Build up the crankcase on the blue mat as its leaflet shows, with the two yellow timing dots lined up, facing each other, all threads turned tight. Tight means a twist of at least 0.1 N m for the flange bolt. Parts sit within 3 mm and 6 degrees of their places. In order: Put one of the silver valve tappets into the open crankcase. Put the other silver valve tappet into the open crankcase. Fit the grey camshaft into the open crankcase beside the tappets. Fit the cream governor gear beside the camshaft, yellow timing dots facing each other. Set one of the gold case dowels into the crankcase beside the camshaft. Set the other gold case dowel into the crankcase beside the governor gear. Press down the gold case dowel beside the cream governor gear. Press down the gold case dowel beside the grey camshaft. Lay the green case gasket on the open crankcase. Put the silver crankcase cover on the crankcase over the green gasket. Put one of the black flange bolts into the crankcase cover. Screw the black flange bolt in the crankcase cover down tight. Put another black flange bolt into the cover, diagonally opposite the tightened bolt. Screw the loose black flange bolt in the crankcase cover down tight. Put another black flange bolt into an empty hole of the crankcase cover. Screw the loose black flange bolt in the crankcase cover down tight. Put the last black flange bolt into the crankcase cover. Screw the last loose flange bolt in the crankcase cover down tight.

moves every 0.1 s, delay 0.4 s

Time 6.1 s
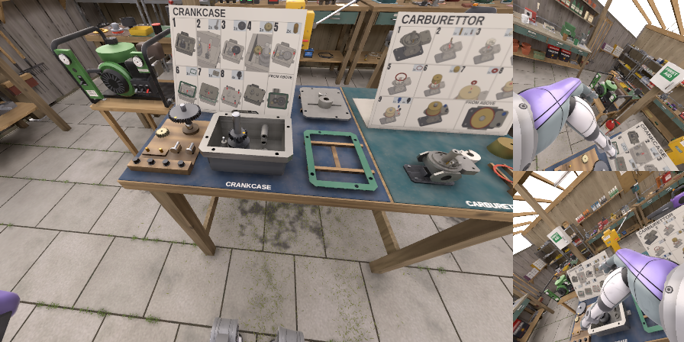C551 R536489295414537536539501592096t515488623i521606624m504606625r487607622e617528252 L417483320534546582594494465096t515512623i521394624m504394625r487393622e377506235

hold
Lm500502500
Li498500500m500519499r500511501
Li496500500m500544485r500542494
Li495500500m502556462r502564467
Lm502543456r503553448
Li498500500m502519467r503526454
Lr501503475
Lm500501493r500500491
Lm500500496r500499496
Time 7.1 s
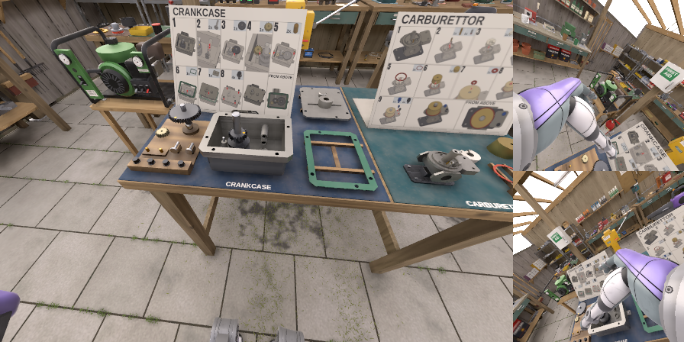C551 R536489295414537536539501592096t515488623i521606624m504606625r487607622e617528252 L417483320534546582594494465076t515512623i517395624m505446601r488448605e377506235

Lr500500498
R501501501498501502500
R503502501496502504500
R505503502494504507500e505500491
R508504503491505510500e506499487
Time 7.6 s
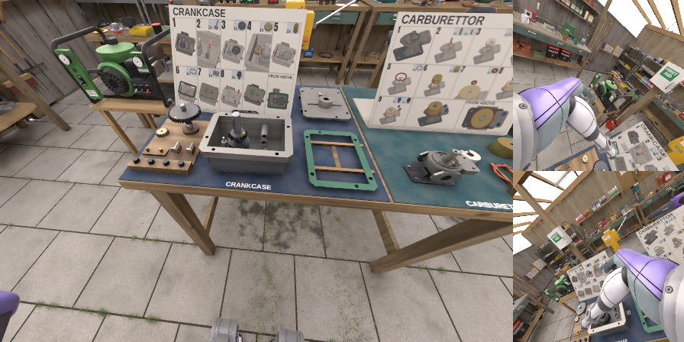C551 R536489295414537536539501592096t515488623i521606624m504606625r487607622e617528252 L417483320534546582594494465072t515512623i516395624m506456575r490460567e377506235

R510506504489507513500e507501485
R512507506487509516500e508502483
R514509506485510519500e508501479
R517510506482512522500e510500474
R520512506481515524500e509498472
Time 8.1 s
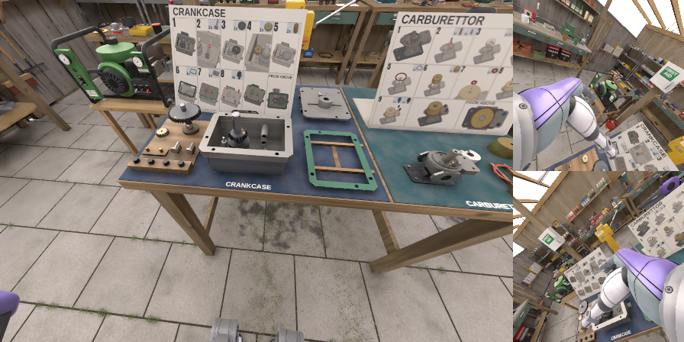C551 R539490297413530538544516588096t515488623i521606624m504606625r487607622e619528249 L417483320534546582593494465072t515512623i516395624m506456575r490460566e377506235

R523513507479517526500e508497471
R525514506478519528500e507495469
R527516505477522531500e506494466
R530518504476524532500e505493465
R531519502476526533500
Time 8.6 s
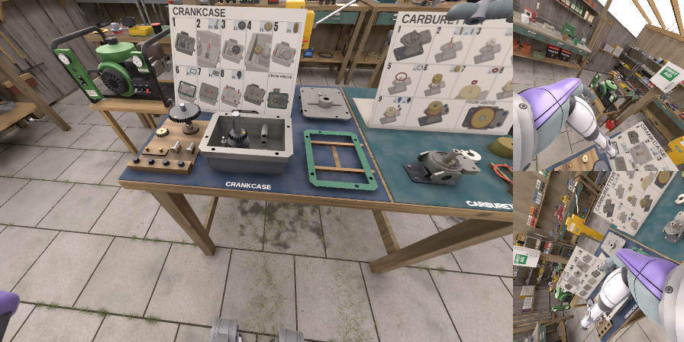C551 R547494300415510552547558566096t515488623i521606624m504606625r487607622e623528237 L417483320534546582593494465072t515512623i516395624m506456575r490460566e377506235

R532521500476528534500
R534522497476531535500
R534522493477533535500
R533522490478535536500
R532522488478536536500
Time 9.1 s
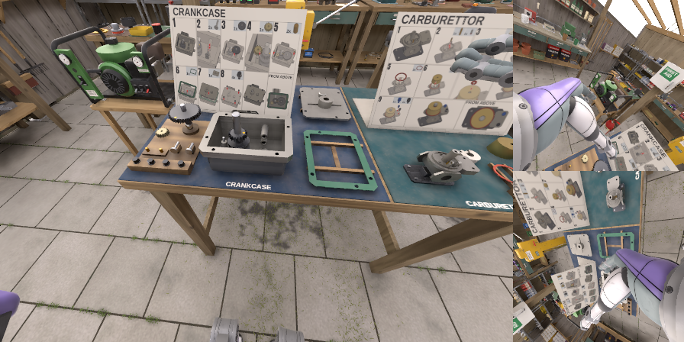C551 R564503304443496582517597517096t515488623i521606624m504606625r487607622e626525219 L417483320534546582593494465072t515512623i516395624m506456575r490460566e377506235

R530519486480536535500
R528519484481537534500e488479468
R525516482483537533500e484474469
R522514480485538532500
R519511480487537530500
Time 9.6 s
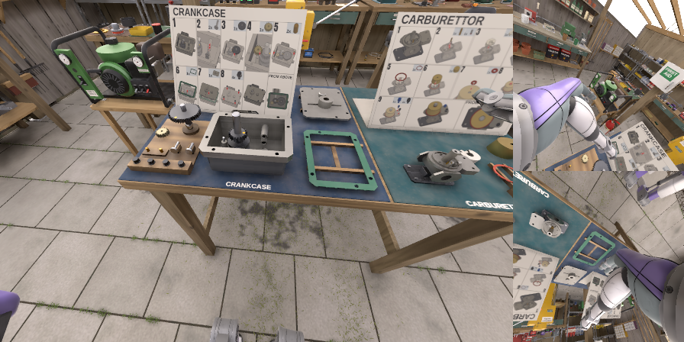C551 R584516300501515599451586487096t515488623i521606624m504606625r487607622e623516199 L417483320534546582593494465072t515512623i516395624m506456575r490460566e377506235

R516509482488535528500
R514507483490535527500
R511505484492533525500
R509502486493530522500
R508501488495528520500
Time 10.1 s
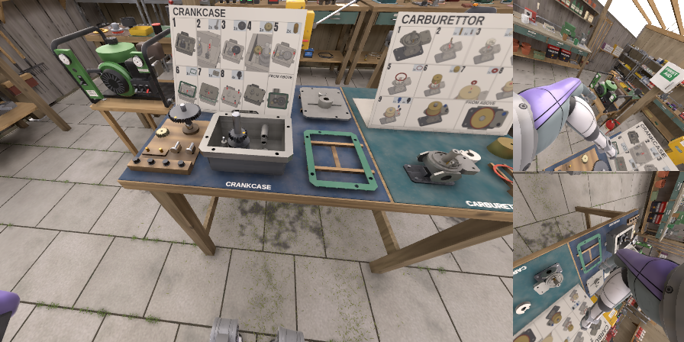C551 R597525289542554573412543518096t515488623i521606624m504606625r487607622e615504184 L417483320534546582594494465072t515512623i516395624m506456575r490460566e377506235

R506500490496525518500
R505499491497522516500
R504498493498519513500
R503498495499515510500
R503499496499511507500
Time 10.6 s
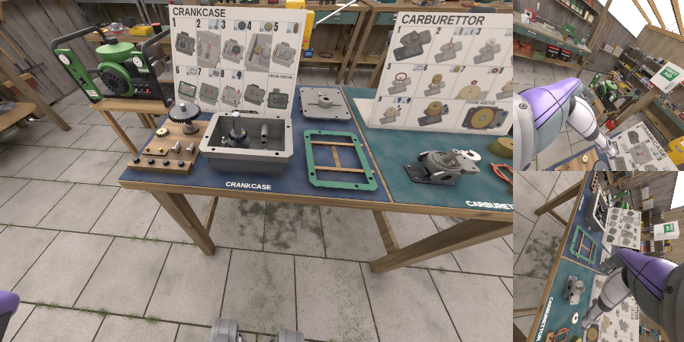C551 R603527280545581538424512564096t515488623i521606624m504606625r487607622e606493176 L417483320534546582594494465072t515512623i516395624m506456575r490460566e377506235

R502499497499508505500
R501499498500505503500
hold
R500500500500500500500
hold
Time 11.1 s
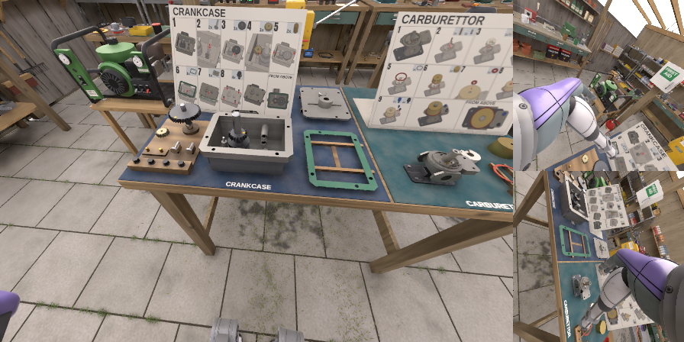C551 R604527276537590525443501582096t515488623i521606624m504606625r487607622e599487173 L417483320534546582594494465072t515512623i516395624m506456575r490460566e377506235

hold
Lt500497501i499503501
Lt500491501i499508501
Lt500489501i500511501
Lt500489500i500512500
Lt500489500i500512500
Lt500487500i500513500
Lt500486500i500514500
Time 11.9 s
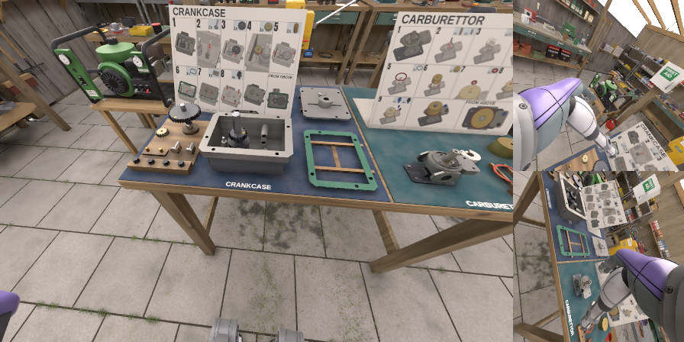C551 R604527276536591523446500584096t515488623i521606624m504606625r487607622e598486173 L417483320534546582594494465067t515509624i515398625m506456575r490460566e377506235

Lt500488500i500513500
Lt500489500i500510500
Lt500492500i500504500
Lt500502500
Lt501486497i502518496m500500498r500500498
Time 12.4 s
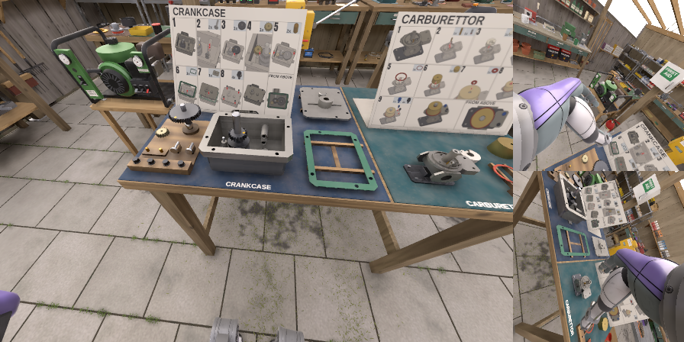C551 R604527276536591523446500584096t515488623i521606624m504606625r487607622e598486173 L417483320534546582594494465038t515490624i515418625m506456575r490460566e377506235

Lt500499500i500502500m500500499r500501500
Lt501488498i501510498r500500499
Lt499504501i498492502m500500501r500500501
Li499495501
hold
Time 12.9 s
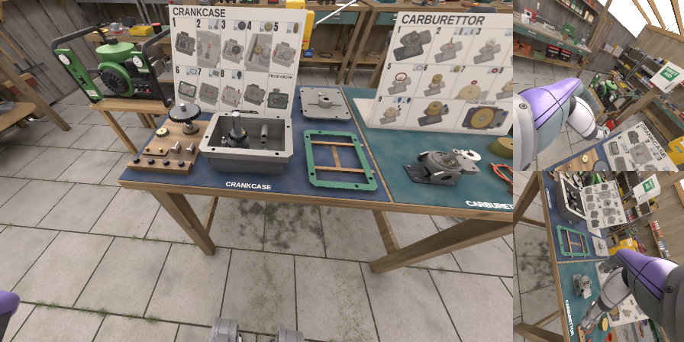C551 R604527276536591523446500584096t515488623i521606624m504606625r487607622e598486173 L417483320534546582594494465022t515480624i516429625m506456574r490460566e377506235

hold
hold
hold
L500501500
L499503501498502502500
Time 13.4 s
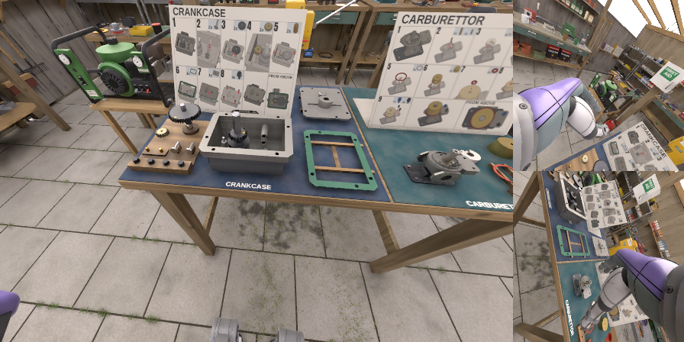C551 R604527276536591523446500584096t515488623i521606624m504606625r487607622e598486173 L417483320534546582594494465019t515477624i515429625m506456574r490460566e377506235

L499507501496504504500
L499510502494505505500
L499514502492507507500e499504500
L498517502491509509500e498507500
L499519502490512510500e498510503
L500522503489515512500e498512505
L501525503488517513500e498512504
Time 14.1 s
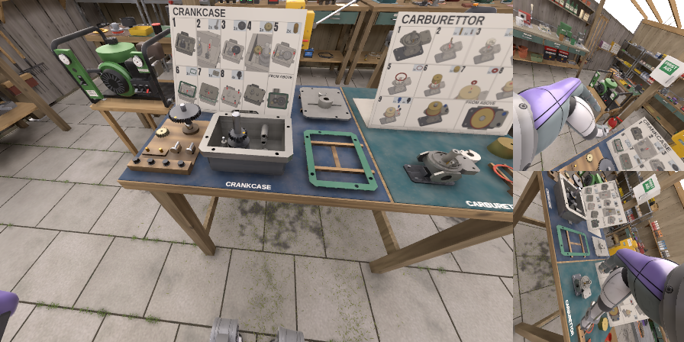C551 R604527276536591523446500584096t515488623i521606624m504606625r487607622e598486173 L416486320535552578592496461020t515478624i515429625m506456574r490460566e377507236

L502526502488519514500e498513505
L504527501488523515500e499513508
L506528501489526516500e499514509
L508529501489529516500e500514511
L510528500490531516500e500513511
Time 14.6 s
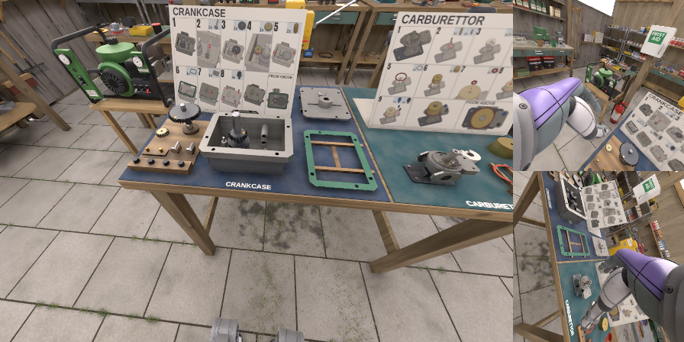C551 R604527276536591523446500584096t515488623i521606624m504606625r487607622e598486173 L416498320539572557580504440020t515478624i515429625m506456574r490460566e376513238

L511527500492533517500
L512526500494536517500e502514513
Re499497500 L513524500496537516500e503517519
L515523502498538515500e503515519
Re501503501 L515520502500539514500e504509517
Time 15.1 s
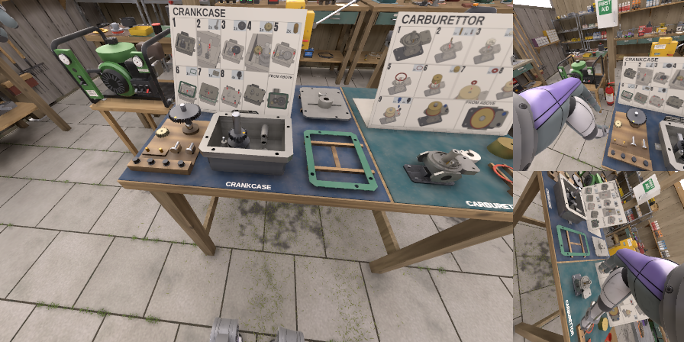C551 R604527276536591523446500584096t515488623i521606624m504606625r487607622e598486173 L420513319534591522541507409020t515478624i515429625m506456574r490460566e375520243

L516519502502540514500e504508517
L516516503504539513500e505507518
L516515504505539512500e506505518
L516513505506537510500e505502515
L516511505506535509500e505501514
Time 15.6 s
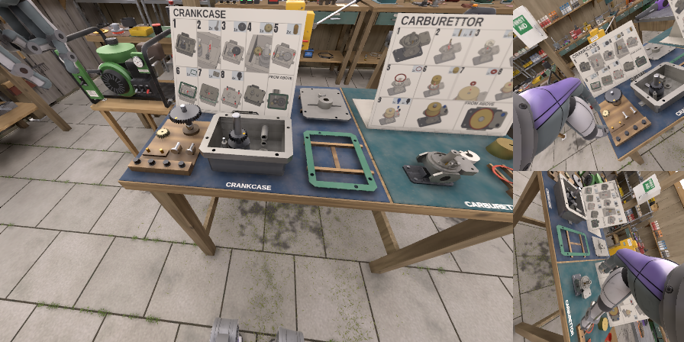C551 R604527276536591523446500584096t515488623i521606624m504606625r487607622e598486173 L426527319513599500472503404020t515478624i515429625m506456574r490460566e377527251

L516508504507533507500e507501516
L516507505508531506500e507500515
L515507505507528505500e506499513
L513505504507525505500e506498512
L512504503507522504500e506498511
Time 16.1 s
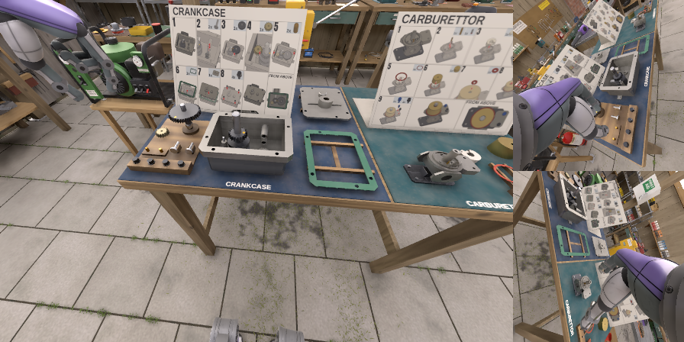C551 R604527276536591523446500584096t515488623i521606624m504606625r487607622e598486172 L433533321495600506421499439020t515478624i515429625m506456574r490460566e380528259

L510503503506518503500e503498506
L508503503504514502500e503499506
L506502502503511501500e502499504
L505501501502508501500
L503500501502505501500
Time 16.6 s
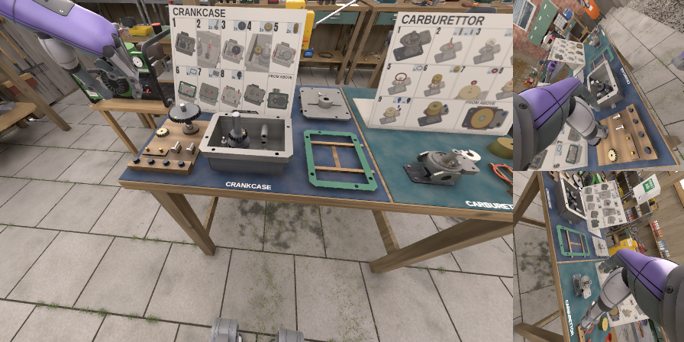C551 R604527276536591523446500584096t515488623i521606624m504606625r487607622e598486173 L442537324492597525401494491020t515478624i515429625m506456574r490460566e383528266

hold
hold
L503497503498499500500
L508497508497499501500
L517507514496500503500
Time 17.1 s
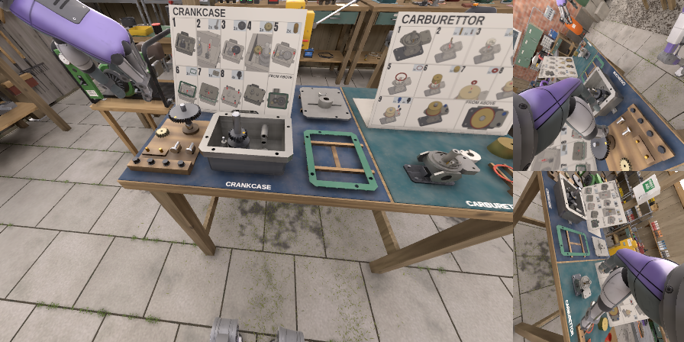C551 R604527276536591523446500584096t515488623i521606624m504606625r487607622e598486173 L445537326494595532401491509020t515478624i515429625m506456574r490460566e385527269

L522522518494500505500
L519539517494500504500
L513550512496499503500
L507550506e498515496
L504545502500500501500e496513493
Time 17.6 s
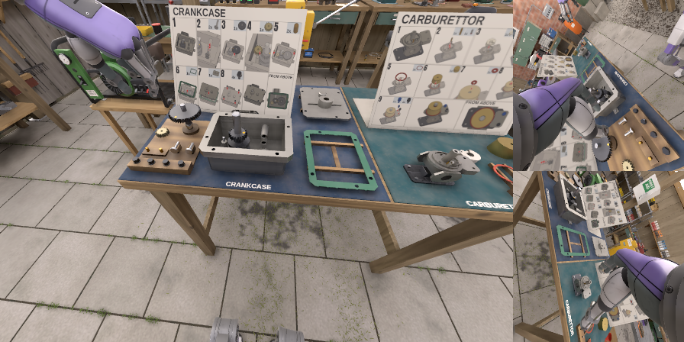C551 R604527276536591523446500584096t515488623i521606624m504606625r487607622e598486173 L449538329492596528401489509020t515478624i515429625m506456574r490460566e389528275

L501535501e496511493
L500529500e496507494
L500521500e497506495
L500516500e498506496
L500511500e499503498
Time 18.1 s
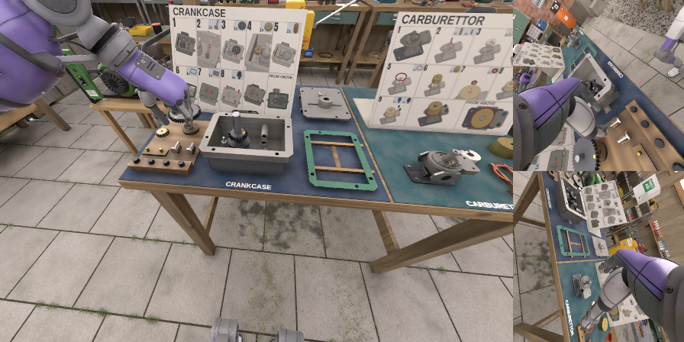C551 R604527276536591523446500584096t515488623i521606624m504606625r487607622e598486173 L455561334487597522402485509020t515478624i515429625m506456574r490460566e392535278

L500508500
L500503500
hold
hold
L500508500
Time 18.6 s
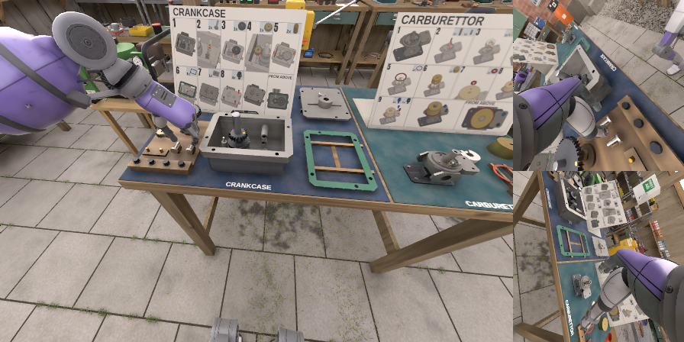C551 R604527276536591523446500584096t515488623i521606624m504606625r487607622e598486173 L455572334487597522402485509020t515478624i515429625m506456574r490460566e391538276

L500515500
L500517500
L500514500
L501511500
L501507500
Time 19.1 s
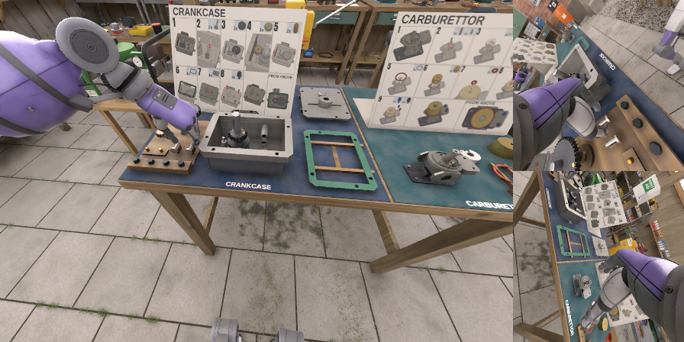C551 R604527276536591523446500584096t515488623i521606624m504606625r487607622e598486173 L455574334487597522402485509020t515478624i515429625m506456574r490460566e390539276

L500503500
hold
hold
L500500500
Lt500497500i500502500
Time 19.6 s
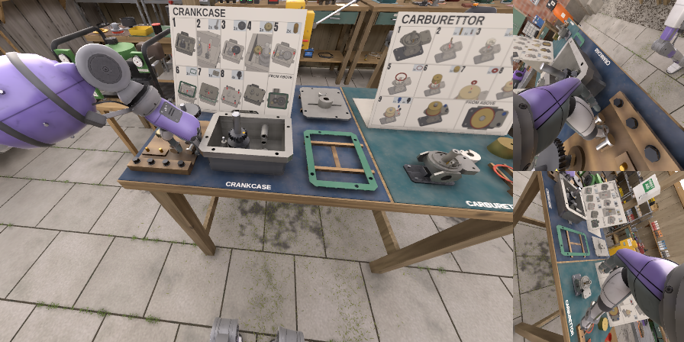C551 R604527276536591523446500584096t515488623i521606624m504606625r487607622e598486173 L455581334487597522402485509020t515478624i515429625m506456574r490460566e390541275

Lt500495500i500505500
Lt500495500
Lt500496500i500505500
Lt500496500i500505500
Li500505500
Lt500496500i500505500
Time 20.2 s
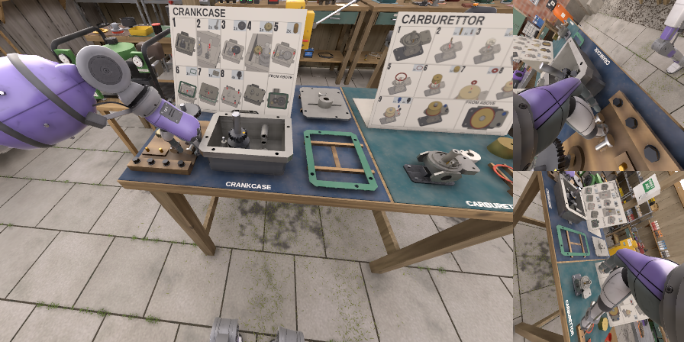C551 R604527276536591523446500584096t515488623i521606624m504606625r487607622e598486173 L455581334487597522402485509017t515476624i515431625m506456574r490460566e390541275

Lt500496500i500505500
Lt500499499i500503499
Lt500495499i501506498m500500499r500500499
Lt501490497i502510496m500500497r500500497
Lt501489497i502510497
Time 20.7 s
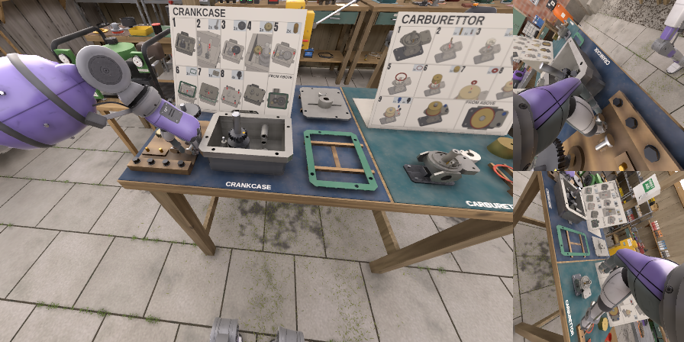C551 R604527276536591523446500584096t515488623i521606624m504606625r487607622e598486173 L455581334487597522402485509008t515470624i515438626m506456574r490460566e390541275

Lt501488497i501511497m500500497r500500497
Li501510497m500500497r500500497
Lm500500497
Lm500500497r500500497
hold
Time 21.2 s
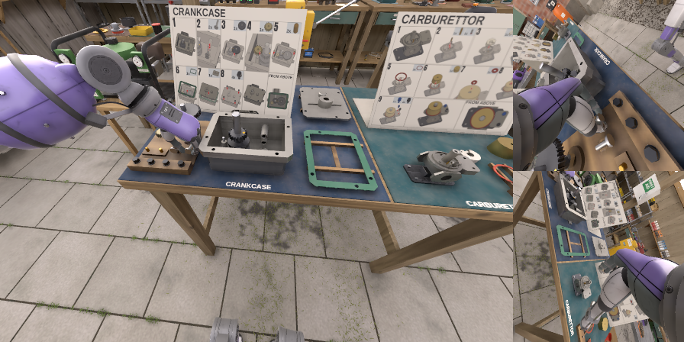C551 R604527276536591523446500584096t515488623i521606624m504606625r487607622e598486173 L455581334487597522402485509006t515469624i516440625m506456572r490460563e390541275

Lm500500497r500499497
hold
Lm500500497r500501501
Lr500501502
Lm500500499
Lr500501501
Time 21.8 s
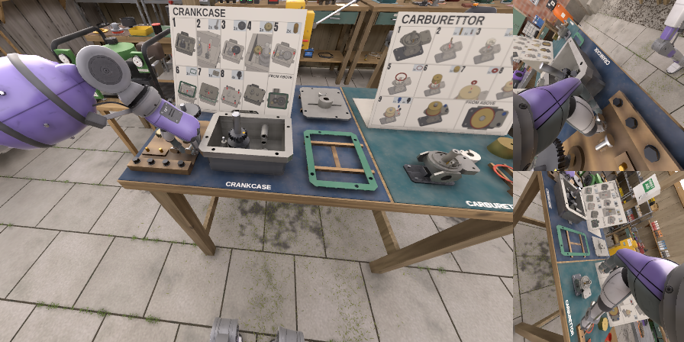C551 R604527276536591523446500584096t515488623i521606624m504606625r487607622e598486173 L455581334487597522402485509006t515469624i515439625m506456567r490459558e390541275

Lr500501501
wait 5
L500490500
L500478500
L501463503
L502455509
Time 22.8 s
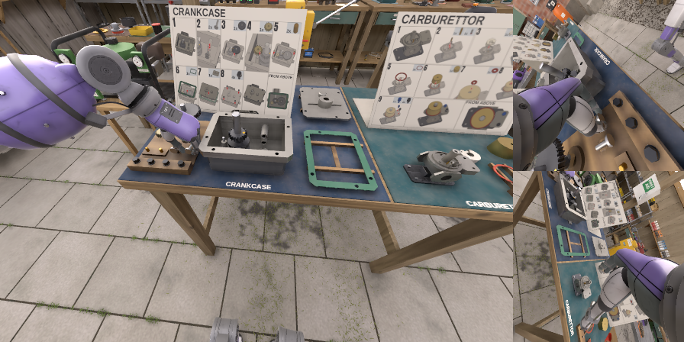C551 R604527276536591523446500584096t515488623i521606624m504606625r487607622e598486173 L455581334487597522402485509006t515469624i515439625m506456565r490461561e390541275

L504455526
L508461543e532484536
L513477556e542484541
L518491560
L533499550
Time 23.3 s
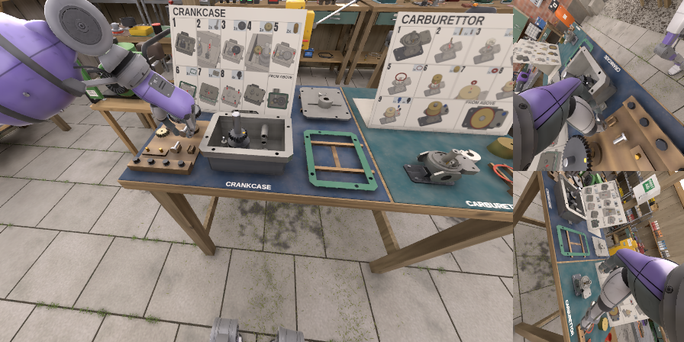C551 R604527276536591523446500584096t515488623i521606624m504606625r487607622e598486173 L455565337487597522402485509006t515469624i515439625m506456565r490461561e392538278

L549500536
L560501517
L566501503
L566501494e535497511
L566501487e532498508
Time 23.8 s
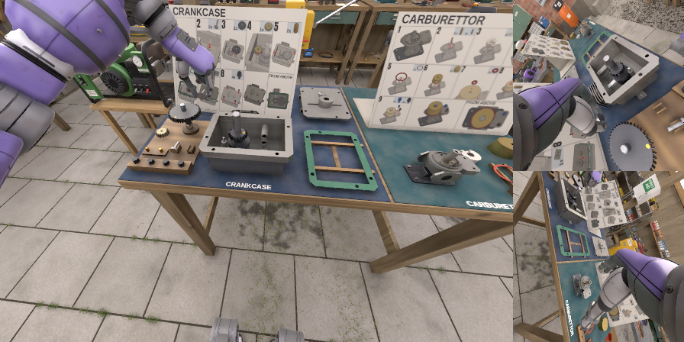C551 R604527276536591523446500584096t515488623i521606624m504606625r487607622e598486172 L467556363488597521402485510006t515469624i515439625m506456565r490461561e415531297

L551501471e513503503
L536501454e493507498
L516501445
L501502443
R500500500 L495504453
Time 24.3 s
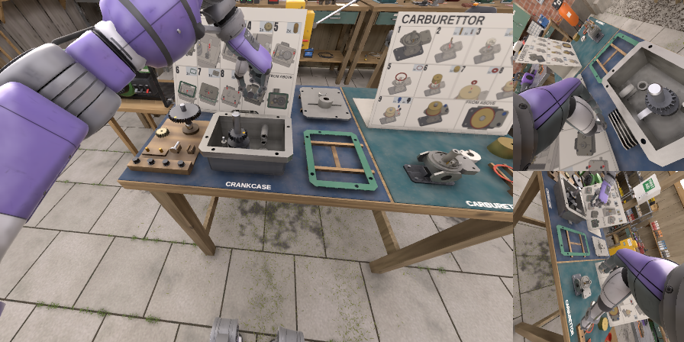C551 R604527276536591523446500584096t515488623i521606624m504606625r487607622e598486173 L501557362487597522402484509006t515469624i515439625m506456565r490461561e436529306

L495507463
L497510476
L498512485
L499512493
L499509498499500500500
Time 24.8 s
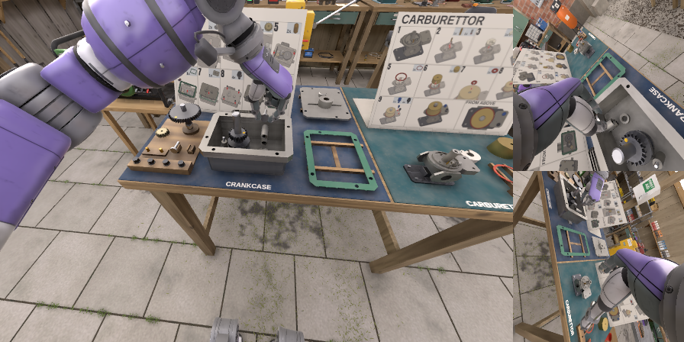C551 R604527276535591523446500584096t515488623i521606624m504606625r487607622e598486173 L506558336487596523402485509006t515469624i515439625m506456565r490461561e428533303

L499505500
hold
L500500500
hold
L500501500
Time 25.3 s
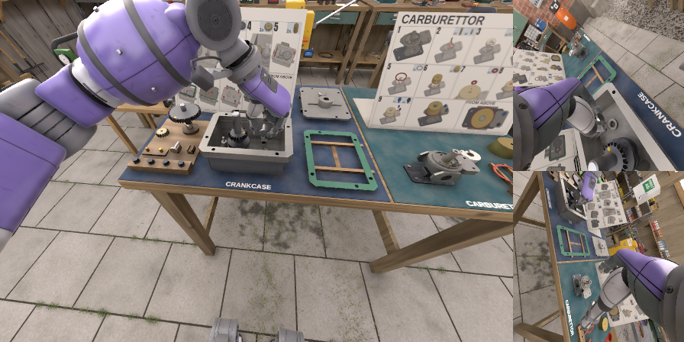C551 R604527276536591523446500584096t515488623i521606624m504606625r487607622e598486173 L506563330487597522402485509006t515469624i515439625m506456565r490461561e424537301

L500510500501500500500
L500519499502499500500
L501526499503499500500
L501528499503499500500
L500525499503500500500
L500518500
L500512501501500500500e497503498
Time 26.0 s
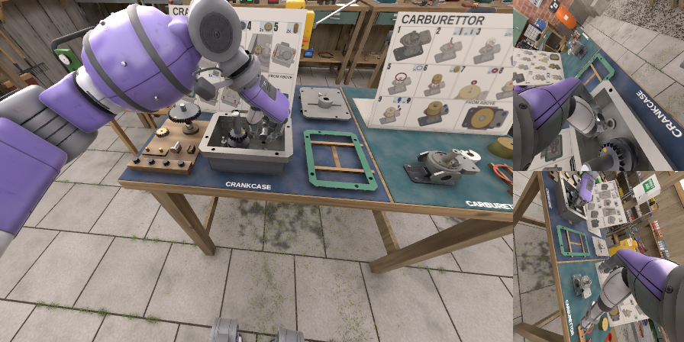C551 R604527276536591523446500584096t515488623i521606624m504606625r487607622e598486173 L505567330487596523402485509006t515469624i515439625m506456565r490461561e423539300

L501507504
L501503507
L501501508
L501500509
L501499511
